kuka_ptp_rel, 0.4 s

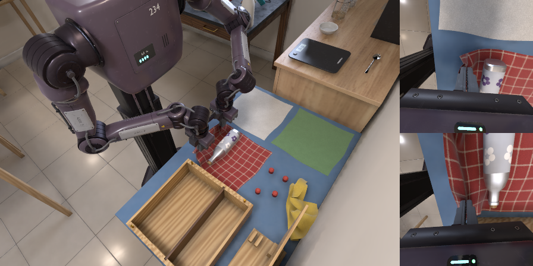R joints -9 10 -57 104 28 -94 -60, 230 20 64, -10 0 -99, 99 0 -10, 2. L joints 8 46 -50 115 -82 -51 46, 227 174 64, -9 -1 -100, 100 -1 -9, 2. Torso joints 866. Base. Camera 647 -332 901, -45 39 -80, 75 65 -10

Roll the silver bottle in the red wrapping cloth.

R: PTP_REL {A1 1.66, A2 -5.70, A3 6.57, A4 -2.93, A5 -1.93, A6 -7.76, A7 -4.76}
R: GRIP(0.0)
L: PTP_REL {A1 23.06, A2 1.35, A3 -20.07, A4 -3.72, A5 -0.20, A6 16.61, A7 8.97}
L: GRIP(0.0)
SET_torso({t1 -1.1})
